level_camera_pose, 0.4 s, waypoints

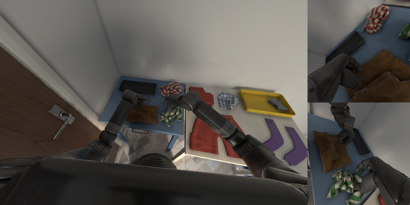R 102 573 358, 0 100 0, -50 0 87, 29, tips 15 25 124, 23 69 125, 6 69 125, -10 40 66, -21 39 60. L -102 653 430, -2 99 -11, -18 -11 -98, 18, tips 15 -32 123, 21 -65 125, 4 -65 125, -12 -65 122, -28 -67 109. Base. Head 5 55. Camera 1477, 0 82 57, 100 0 0
R525643339500600500450500587029t500500500i500500500m500500500r500500500l500500500 L475663358498599489482489402018t500500500i500500500m500500500r500500500l500500500 B500500500 E500500

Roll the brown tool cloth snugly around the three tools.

Rm500501500r500500499 L475670359499600491489491401007t501496499i500504499m500503499
